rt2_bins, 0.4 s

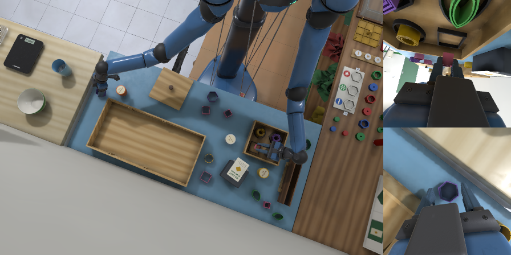R 307 -844 59, 26 -43 -86, -86 -51 0, 63. L 588 112 80, -21 -68 -71, 95 -30 0, 23. Base. Camera 692 -267 1371, -15 -1 -99, -6 100 0

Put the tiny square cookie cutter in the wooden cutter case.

0 128 128 117 128 128 128 84 128 129 112 128 130 128 254 128 128 128
